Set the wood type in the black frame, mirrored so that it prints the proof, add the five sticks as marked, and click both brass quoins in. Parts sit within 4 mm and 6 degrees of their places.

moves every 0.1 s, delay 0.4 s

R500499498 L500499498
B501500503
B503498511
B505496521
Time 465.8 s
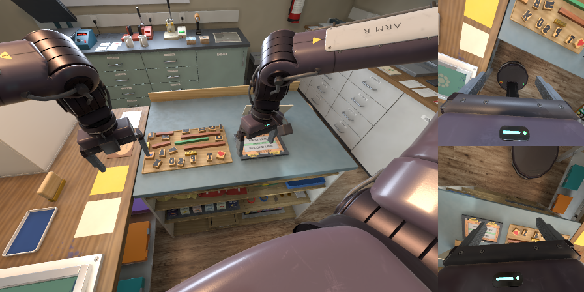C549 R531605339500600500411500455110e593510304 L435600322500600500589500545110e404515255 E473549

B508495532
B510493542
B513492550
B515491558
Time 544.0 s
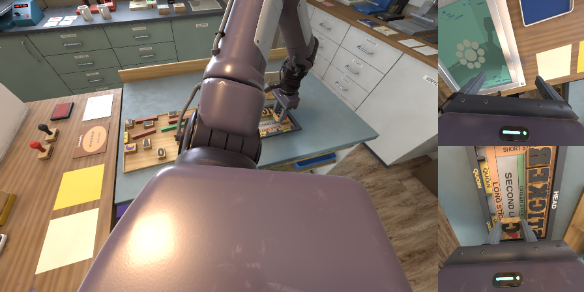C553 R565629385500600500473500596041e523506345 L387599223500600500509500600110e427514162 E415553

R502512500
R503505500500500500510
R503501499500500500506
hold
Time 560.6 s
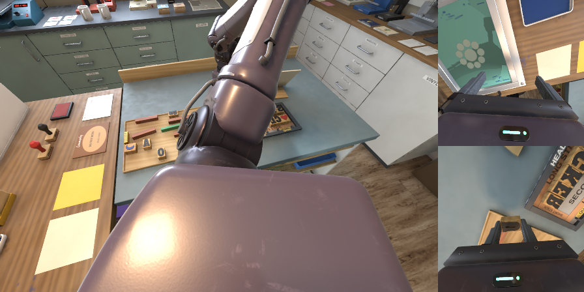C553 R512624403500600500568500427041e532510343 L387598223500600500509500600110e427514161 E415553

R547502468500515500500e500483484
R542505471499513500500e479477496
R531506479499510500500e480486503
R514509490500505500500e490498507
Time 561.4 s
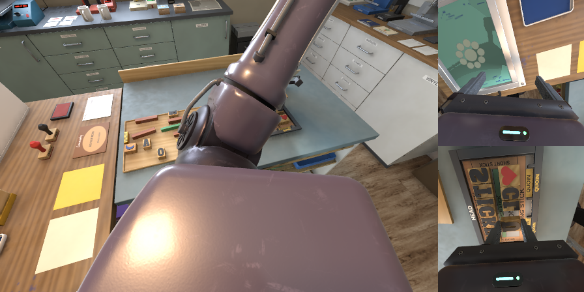C553 R552627381500600499527499404041e541500328 L387599223500600500509500600110e427514162 E415553

hold
hold
R500504499500501500500
R500509499e496504508
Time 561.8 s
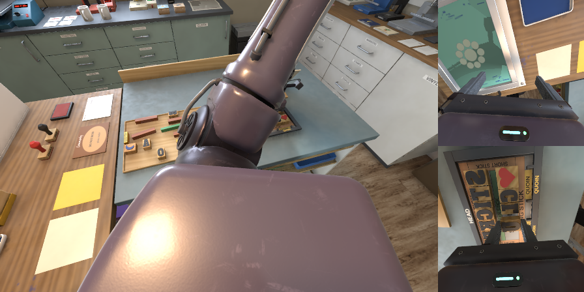C553 R552629381500600500527500404041e540501330 L387598223500600500509500600110e427514162 E415553

R501514499e493506512
R501515499e496509512
R502511499e500507507
R503505499501500501510e501505504
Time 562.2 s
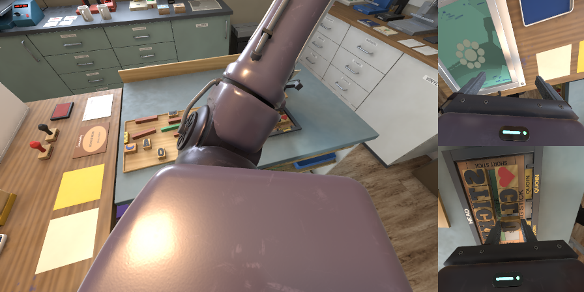C553 R552630381500600500527500404041e540501330 L387598223500600500509500600110e427514162 E415553

R503501499500500501506e501502502
hold
hold
hold
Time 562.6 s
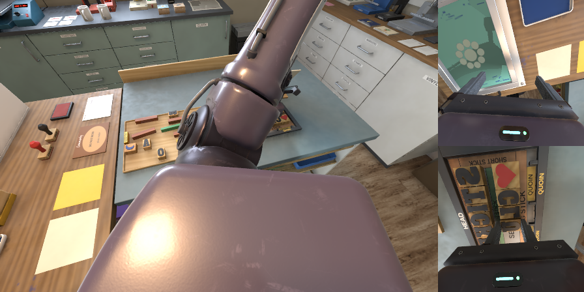C553 R553635381500600500527500404041e539504334 L387598223500600500509500600110e427514162 E415553

hold
R501498499
R501493499
R500487500e490491498
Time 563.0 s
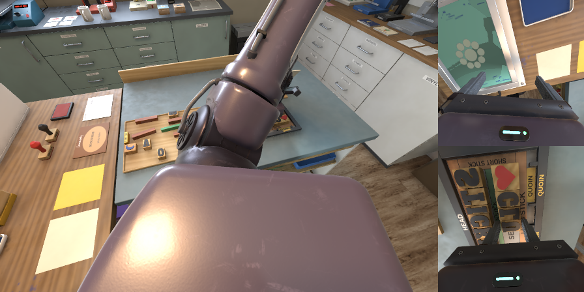C553 R553636381499600499527500404047e539505335 L387599223500600500509500600110e427514162 E415553

R495478503501498500500e482485498
R487473508500494500505e477483499
R471481519500486500500e475491506
R457494528500479500500
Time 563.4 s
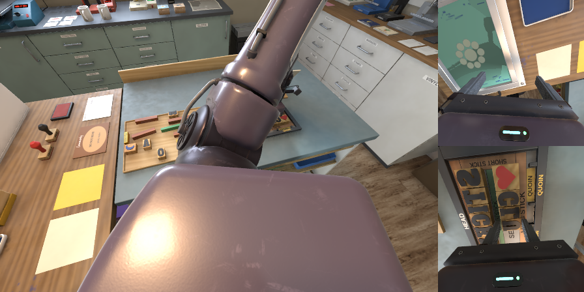C553 R553634381499600499526500404047e539504334 L387599223500600500509500600110e427514162 E415553

R450500529500477500500
R447500526500476500500
R446499520500475500500
R445498515500475501500
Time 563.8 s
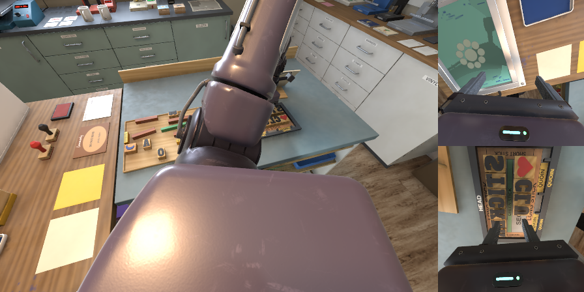C553 R543625388500600500541500409052e529498335 L387599223500600500509500600110e427514162 E415553

R443498511501474501500
R442499507501474501500
R442500502500475500500
R441499498500475500500
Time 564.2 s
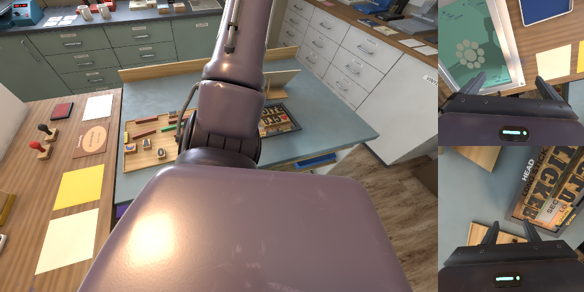C553 R520626398500600499572499430052e519500341 L387598223500600500509500600110e427514162 E415553

R442499494500475501500
R442499491500475501500e471502501
R442499490501476500500e468503500
R443499490501476500500e469505500
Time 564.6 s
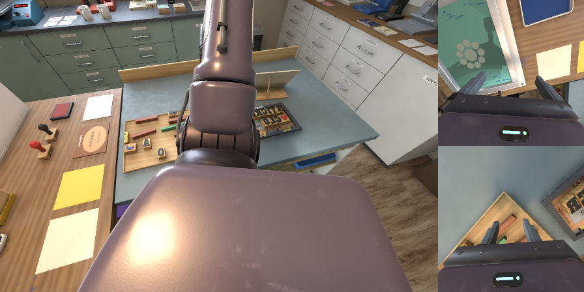C553 R494626401501600499593499463052e508501344 L387598223500600500509500600110e427514162 E415553

R445501490500477501500e470508501
R451504491500479501500e471510501
R471507495500487501500
R490508498
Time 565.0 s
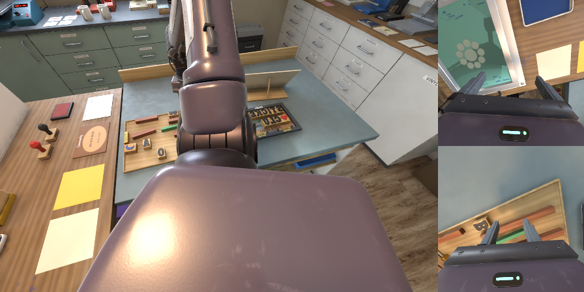C553 R467626398501600500600499500052e495502344 L387598223500600500509500600110e427514162 E415553

R500504499500499501500
R502500499
hold
hold
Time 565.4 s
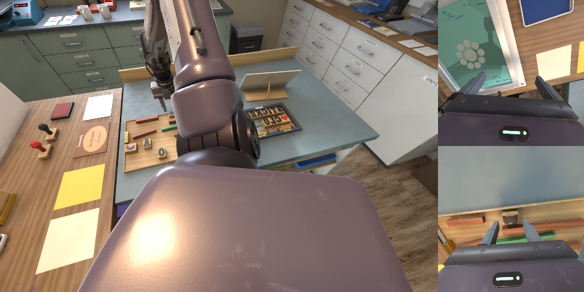C553 R451629396500600500597500525052e485506345 L387599223500600500509500600110e428513162 E415553

hold
hold
hold
R502498499
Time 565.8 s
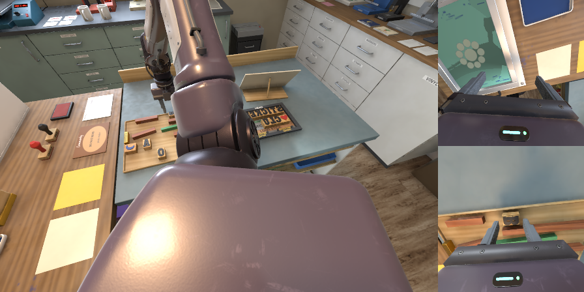C553 R450629395500600500597501526052e484506345 L387598223500600500509500600110e428513161 E415553

hold
R501498499
hold
hold
R501502499
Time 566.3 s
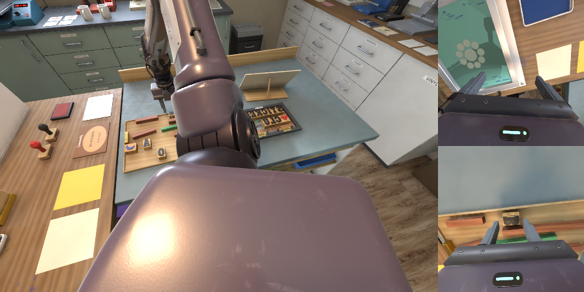C553 R450629395500600500597501526052e484506345 L387598223500600500509500600110e428514161 E415553

R501505499
R501509499
R501512499
R501511499
R501509499500500500483
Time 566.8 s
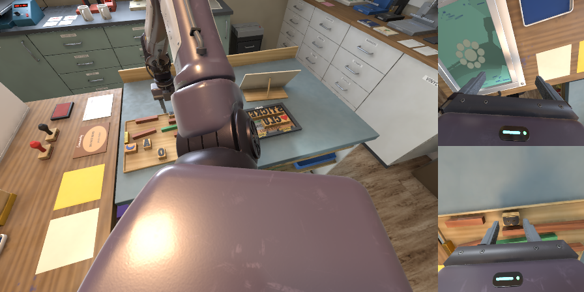C553 R450630396500600500597500526052e484507346 L387598223500600500509500600110e428514162 E415553

R501504499
hold
R501499499
hold
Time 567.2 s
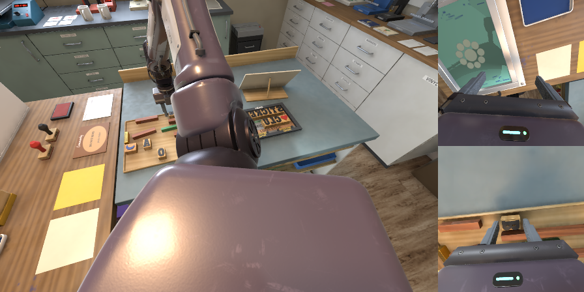C553 R450635396500600500597500526052e484510347 L387598223500600500509500600110e428514161 E415553

hold
R501498499500500500494
R501493499
R501486499
R503475499500501500500
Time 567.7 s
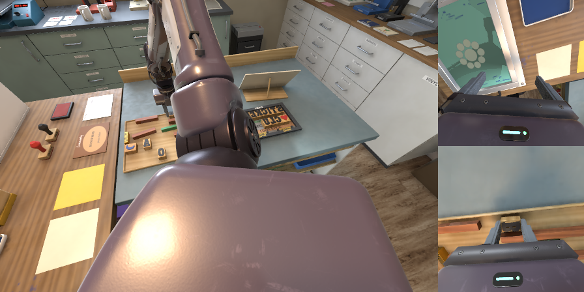C553 R450636396500600500597500526041e483511348 L387598223500600500509500600110e428514162 E415553

R509469499500504500500
R527476503500512500500
R547487507500520500500e523491498
R558495509500525500500e526495500
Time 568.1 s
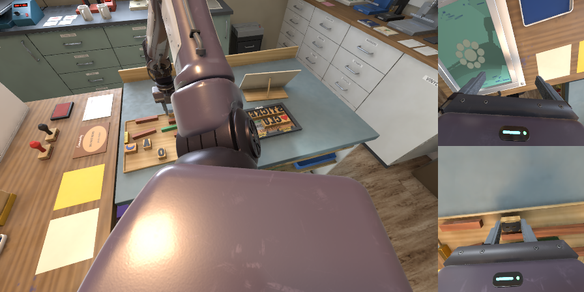C553 R451632396500600500597500526041e484509347 L387599223500600500509500600110e428514161 E415553

R560498509500526500500e527497501
R560500507500526499500
R560499506500527499500
R561499504500527500500
